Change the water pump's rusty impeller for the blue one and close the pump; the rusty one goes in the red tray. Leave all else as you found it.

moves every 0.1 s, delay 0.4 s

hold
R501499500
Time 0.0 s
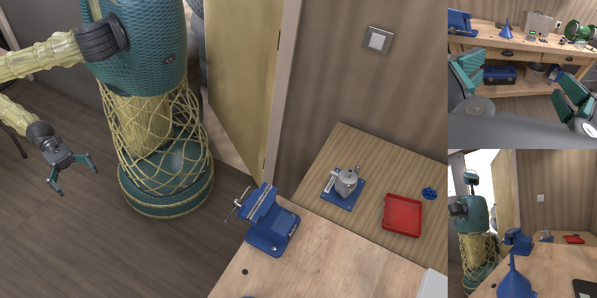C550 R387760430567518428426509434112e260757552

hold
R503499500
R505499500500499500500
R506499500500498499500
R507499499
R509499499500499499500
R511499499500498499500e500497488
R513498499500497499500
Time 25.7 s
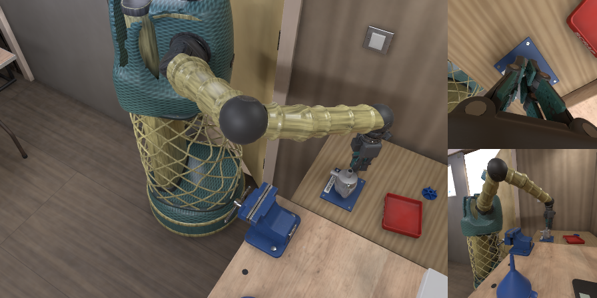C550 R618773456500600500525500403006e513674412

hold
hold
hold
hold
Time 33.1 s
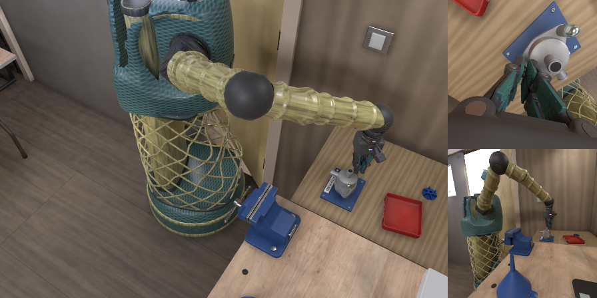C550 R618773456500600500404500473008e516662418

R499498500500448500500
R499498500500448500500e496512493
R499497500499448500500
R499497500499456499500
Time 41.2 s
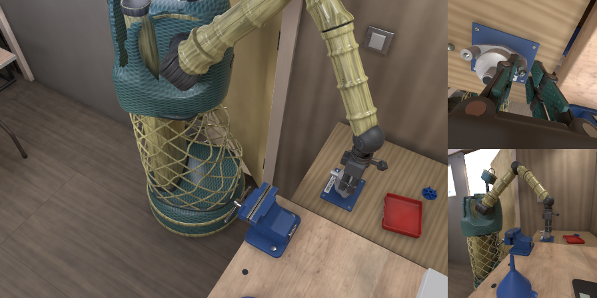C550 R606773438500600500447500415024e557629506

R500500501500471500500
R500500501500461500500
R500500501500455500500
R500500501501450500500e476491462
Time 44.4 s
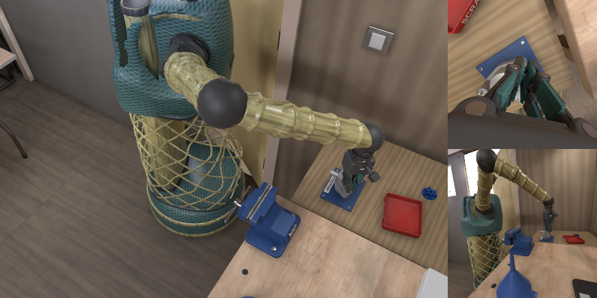C550 R606773437500600500407500464006e500662412

R500500501500448499500e488542479
R500500501500461500500e490537483
R500500501500481499500
R500500501
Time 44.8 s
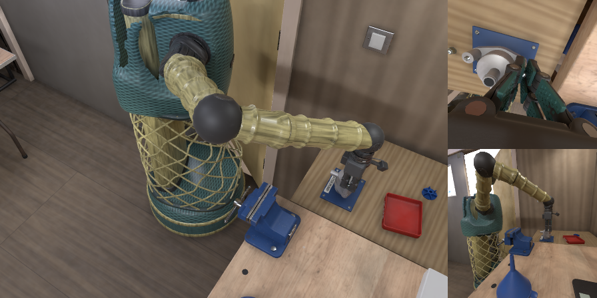C550 R606773437500600500460500408006e497670408

hold
hold
R500500501500501500513
hold
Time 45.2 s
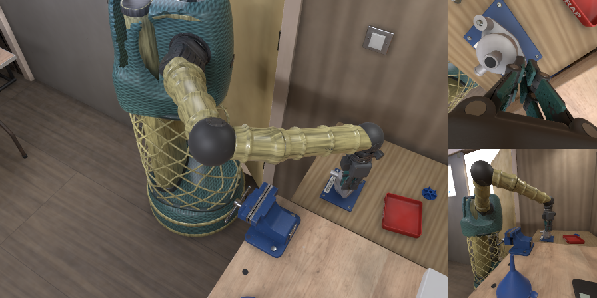C550 R605773437500600500505500400006e495680403

hold
R500500501500504500500
R499500501500522500500
R500500501501541500500
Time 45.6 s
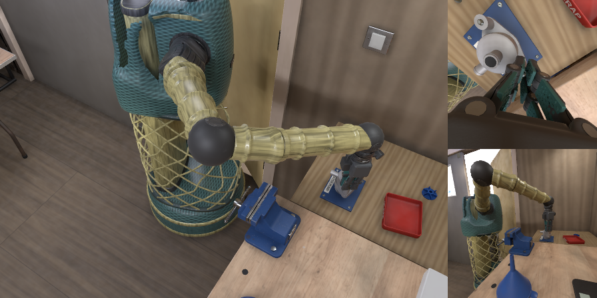C550 R605773437500600500504500400006e495680403

R500499501501550500500e504479509
R500499501500553500500e510461519
R500499501500553500500
R500498501500554500500
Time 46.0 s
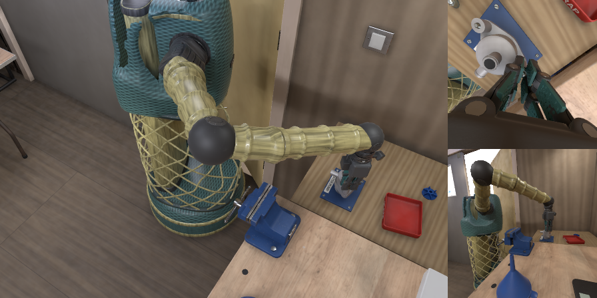C550 R605773437500600500482500402020e495678404

R499500500500553500500
R500500500500553500500
R500500501501554501500e508481513
R500498501501555501500
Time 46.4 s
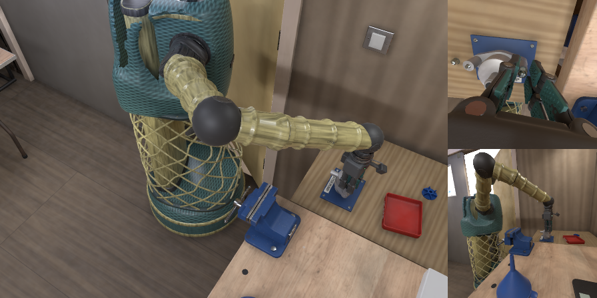C550 R605773437500600500418500443019e499665411

R500499501500556500500e510479516
R500500501500555500500
R500500501500556500500
R500499501500556501500e514476523
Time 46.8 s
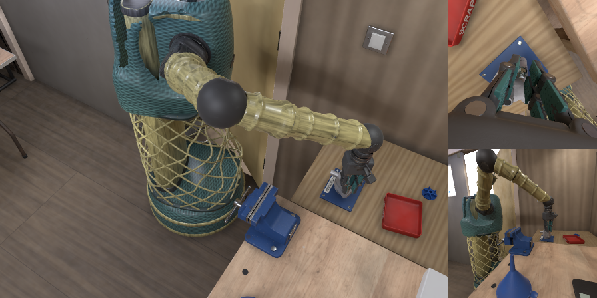C550 R605773437500600501402500520019e502656417

R500498501500556501500
R500499500500556500500
R500500500500556500500e517477529
R500500501500555501500
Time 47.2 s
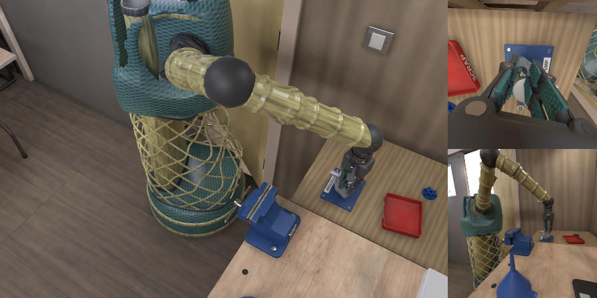C550 R605773437500600500450500586019e508646426

R500499500500555501500
R500499500500556500500e520481535
R500499501500556500500
R499499500500555500500
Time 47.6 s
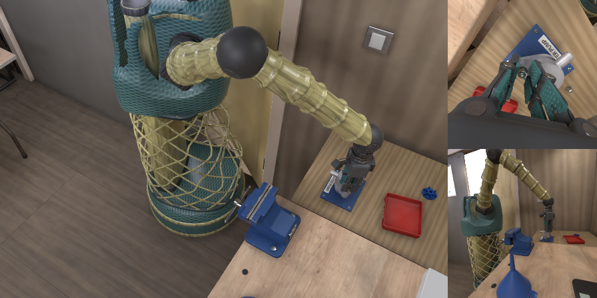C550 R606773437500600500530500595019e515635439

R500499500500555500500e522487537
R500500501500556500500
R499500500500556501500e523492537
R499500500500555501500
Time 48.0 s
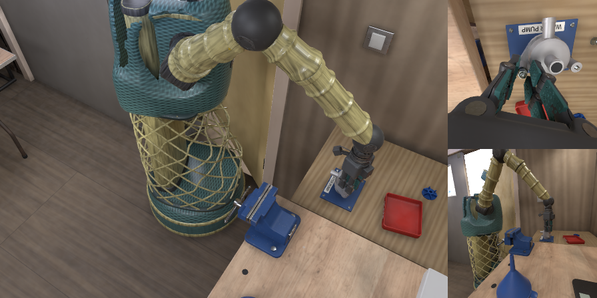C550 R606773437500600500591500541019e525627455

R500500500500555500500
R500499500500556500500e523498537
R500499501500551500500
R500500500500544501500
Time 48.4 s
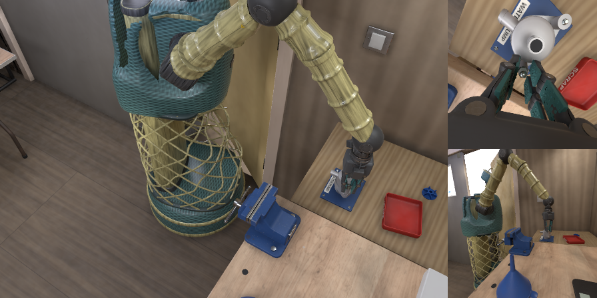C550 R606773437500600500592500460019e535624471

R500500500500535501500e515503524
R500500500499525500500
R499500500499514500500
R500499501500505500500
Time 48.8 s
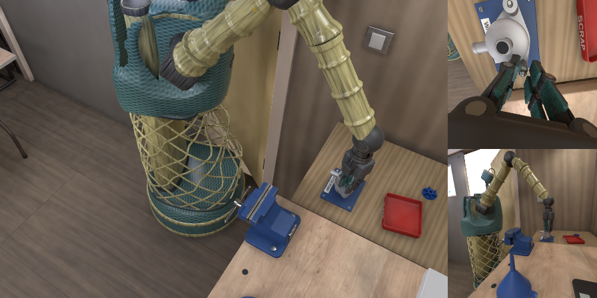C550 R606773437500600500536500407019e544624486

hold
R499500500500500500500
R499500500500500500481
hold
